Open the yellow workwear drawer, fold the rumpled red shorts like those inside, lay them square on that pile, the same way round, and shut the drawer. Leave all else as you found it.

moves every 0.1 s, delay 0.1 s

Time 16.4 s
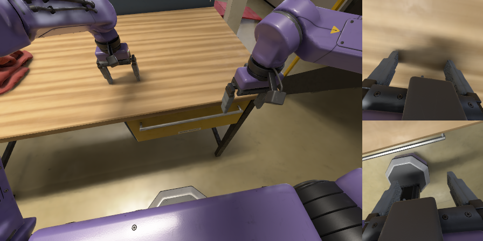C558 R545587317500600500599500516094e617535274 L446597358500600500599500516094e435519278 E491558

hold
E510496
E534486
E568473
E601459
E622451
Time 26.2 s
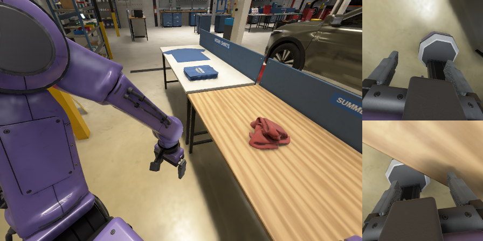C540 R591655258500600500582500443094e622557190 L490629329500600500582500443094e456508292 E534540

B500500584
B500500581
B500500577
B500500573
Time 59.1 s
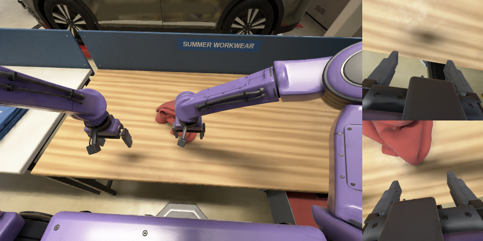C555 R508635327506599509599495488094e571536296 L439624312500600500600500494094e428503261 E503554

R491492493494513504500e505505502
R494494495496509503500e503503501
Re502502501
hold
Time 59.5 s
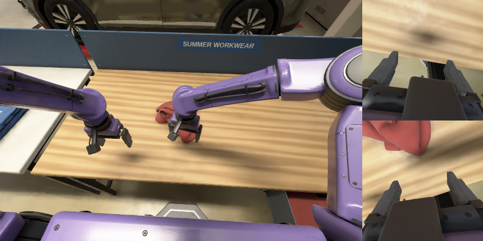C555 R504632324500600500595500470094e573538296 L439624312500600500600500494094e428503261 E503554

hold
hold
R491506508500502500476
R482512516500504500500
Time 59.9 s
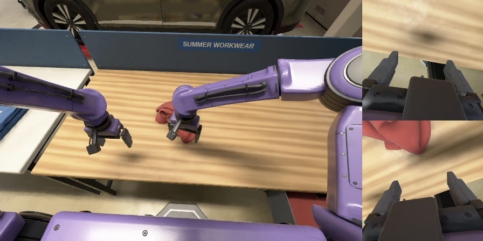C555 R503632324500600500595500468094e573538296 L439624312500600500600500494094e428503261 E503554

R475518522500505500500
R474518523500505500500
R474518523501506500500e471522510
R474517522501506500500
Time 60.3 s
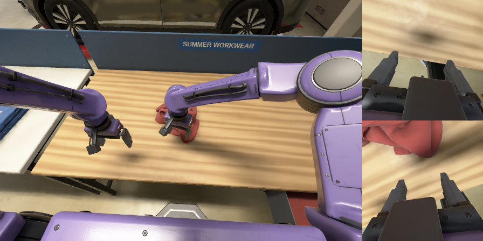C555 R496637330500600499593500463070e564543300 L439624312500600500600500494094e429503261 E503554

R474518522501506500500
R476517521501505500500
R483512515501504500500
hold
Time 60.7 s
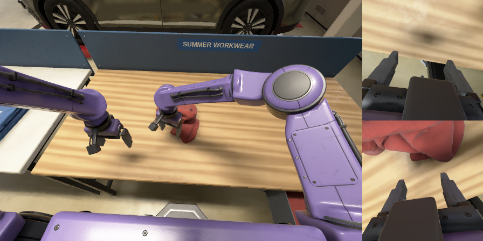C555 R487643338500600500590499457070e553551302 L439624312500600500600500494094e428503262 E503554

hold
hold
hold
hold
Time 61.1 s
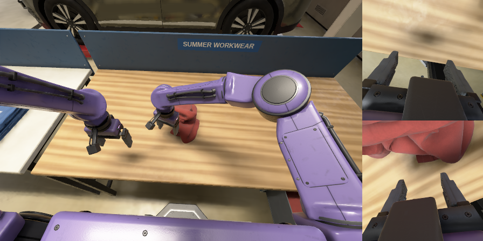C555 R485644340500600500589500455070e551553302 L439624312500600500600500494094e429503261 E503554

R502505504504498497490
R505509508509497494500
R508513510513495492500
R508513511514495492500e488496496
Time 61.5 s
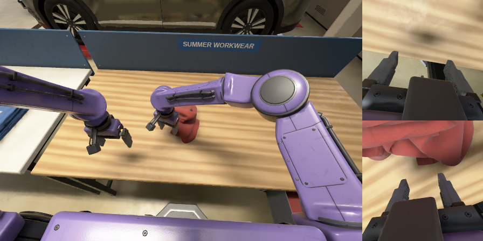C555 R486645341502600503590499456060e549553302 L439624312500600500600500494094e428503261 E503554

R508513511514495492500e487498496
R507513510513496492500
R506514508509497494500
R504515507
